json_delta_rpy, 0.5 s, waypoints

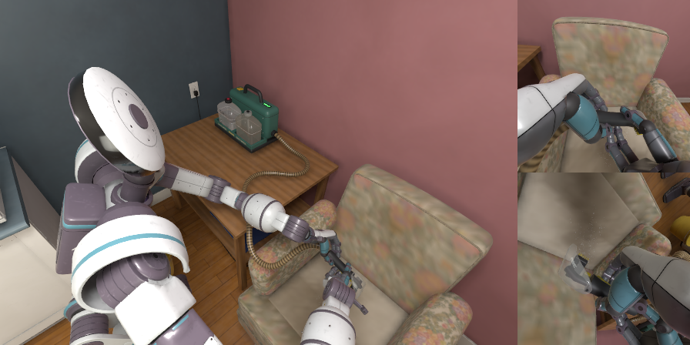R 755 -245 739, 86 47 -22, -37 27 -89, 31, tips 21 30 153, 29 83 154, 6 80 154. L 738 -197 770, 18 -56 -81, -90 -42 9, 25, tips 21 -32 153, 28 -79 154, 6 -75 155. Base. Camera 198 -586 1797, 32 66 -68, 90 -43 0

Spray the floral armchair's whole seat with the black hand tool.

{"right": {"position": {"x": 12.4, "y": -52.5, "z": -5.3}, "rotation": {"roll": -5.2, "pitch": -1.6, "yaw": 0.4}, "grip": 0.14, "thumb": {"thumb_x": -0.1, "thumb_y": 36.0, "thumb_z": -12.0}, "index": {"index_x": 0.1, "index_y": -24.0, "index_z": -8.0}, "middle": {"middle_x": 0.3, "middle_y": -4.2, "middle_z": -1.3}}, "left": {"position": {"x": 13.5, "y": -49.7, "z": -6.0}, "rotation": {"roll": -4.6, "pitch": -1.3, "yaw": 0.3}, "grip": 0.09, "thumb": {"thumb_x": 6.9, "thumb_y": -35.0, "thumb_z": -12.7}, "index": {"index_x": 0.6, "index_y": 22.9, "index_z": -8.8}, "middle": {"middle_x": 0.4, "middle_y": 9.4, "middle_z": -4.3}}, "base": {"forward": -0.2, "left": 0.2, "turn_left": 0.0}}
